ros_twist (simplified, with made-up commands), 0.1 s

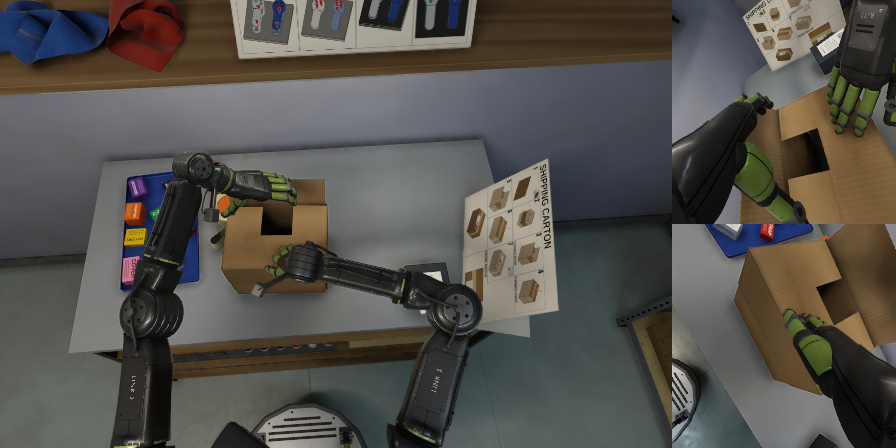R 458 -46 221, -28 -15 -95, 84 43 -32, 33, tips 55 104 74, 27 144 97, -1 159 94, -16 148 92, -40 123 85. L 632 33 298, 0 -1 -100, -16 99 0, 96, tips 15 37 106, 21 -130 107, 4 -131 108, -13 -131 104, -31 -125 83. Base. Camera 124 -110 1237, 44 -4 -90, -6 -100 1

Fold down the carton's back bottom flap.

right_twist: {linear: {x: -0.005, y: 0.000, z: -0.002}, angular: {x: 0.00, y: 0.00, z: 0.00}}
right_gripper: {position: 0.017}
right_thumb: {thumb_x: 0.000, thumb_y: 0.000, thumb_z: 0.000}
right_index: {index_x: 0.000, index_y: 0.000, index_z: 0.000}
right_middle: {middle_x: 0.006, middle_y: -0.016, middle_z: 0.013}
right_ring: {ring_x: 0.000, ring_y: 0.000, ring_z: 0.000}
right_little: {little_x: 0.000, little_y: 0.000, little_z: 0.000}
left_twist: {linear: {x: 0.083, y: 0.100, z: 0.020}, angular: {x: 0.03, y: -0.04, z: 0.68}}
left_gripper: {position: 0.096}
left_thumb: {thumb_x: 0.000, thumb_y: 0.000, thumb_z: 0.000}
left_index: {index_x: 0.000, index_y: 0.000, index_z: 0.000}
left_middle: {middle_x: 0.000, middle_y: 0.000, middle_z: 0.000}
left_ring: {ring_x: 0.000, ring_y: 0.000, ring_z: 0.000}
left_little: {little_x: 0.000, little_y: 0.000, little_z: 0.000}
cmd_vel: {linear: {x: 0.000, y: 0.000}, angular: {z: 0.00}}
